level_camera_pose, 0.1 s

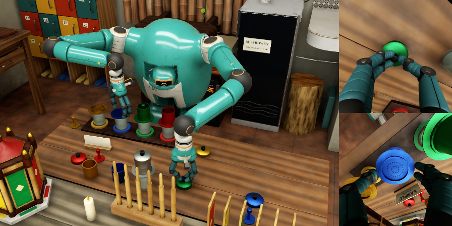R -238 851 1353, -1 100 0, 63 0 -78, 78, tips 0 -48 146, 12 47 147, -12 47 147. L 34 926 992, -1 100 0, -100 -1 -7, 6, tips 0 13 145, 12 -10 146, -12 -11 147. Base. Camera 1723, -1 54 84, 100 2 0
R440713588499600500563500422078t500500500i500500500m500500500 L508731498499600500400499493006t500500500i500500500m500500500 B500500500

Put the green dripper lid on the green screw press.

R440711588499600500565500424060t500512500i500488500m500488500 L508729498499600500400499493000t500488495i500509497m500510496
